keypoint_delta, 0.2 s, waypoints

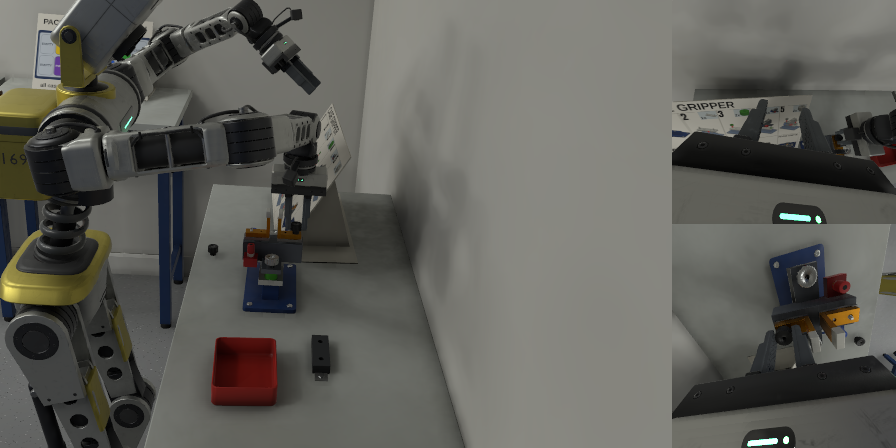R -27 662 1423, 0 100 0, -100 0 -4, 23. L -18 432 1667, 75 64 -14, -19 0 -98, 45. Base. Camera 821, 4 42 91, 100 -8 0

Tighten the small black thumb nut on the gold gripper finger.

R499500501511500500491500499 L500500500 B500500500
